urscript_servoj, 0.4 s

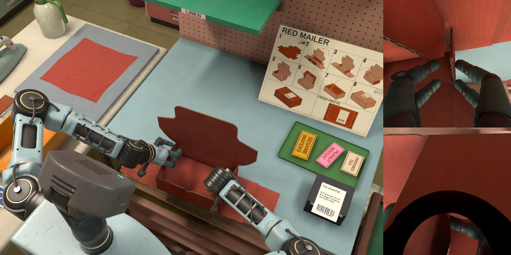R joints 60 40 -83 111 42 -77 -20, 486 -107 823, 40 3 -92, -6 100 0, 0, tips 19 -6 107, 19 7 107, -19 6 107, -19 -7 107. L joints 98 46 -122 126 28 -55 1, 499 110 889, 67 -19 -72, 27 96 0, 23, tips 18 20 131, 19 -19 131, -19 -19 131, -19 20 131. Torso joints 679. Base. Camera -118 -341 2011, 52 31 -79, 48 -88 -3
servoj([1.0553, 0.6912, -1.4535, 1.9299, 0.7383, -1.3524, -0.3436]) # right
rq_move(255) # right
set_thumb([0.019, -0.006, 0.107]) # right
set_index([0.019, 0.007, 0.107]) # right
set_middle([-0.019, 0.006, 0.107]) # right
set_ring([-0.019, -0.007, 0.107]) # right
servoj([1.7019, 0.8073, -2.1309, 2.1943, 0.4908, -0.9663, 0.0115]) # left
rq_move(204) # left
set_thumb([0.018, 0.020, 0.131]) # left
set_index([0.019, -0.019, 0.131]) # left
set_middle([-0.019, -0.019, 0.131]) # left
set_ring([-0.019, 0.020, 0.131]) # left
set_torso([0.679])
set_base([0.000, 0.000, 0.0000])

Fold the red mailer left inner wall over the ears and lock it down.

servoj([1.0442, 0.6870, -1.4635, 1.9155, 0.7159, -1.3329, -0.3397]) # right
rq_move(254) # right
set_thumb([0.019, 0.004, 0.100]) # right
set_index([0.019, -0.008, 0.095]) # right
set_middle([-0.019, -0.007, 0.095]) # right
set_ring([-0.019, 0.007, 0.095]) # right
servoj([1.8052, 0.9257, -2.1149, 2.3406, 0.5679, -1.0162, -0.0527]) # left
rq_move(202) # left
set_thumb([0.018, 0.020, 0.132]) # left
set_index([0.019, -0.020, 0.131]) # left
set_middle([-0.019, -0.020, 0.131]) # left
set_ring([-0.019, 0.019, 0.131]) # left
set_base([0.000, 0.000, -0.0002])
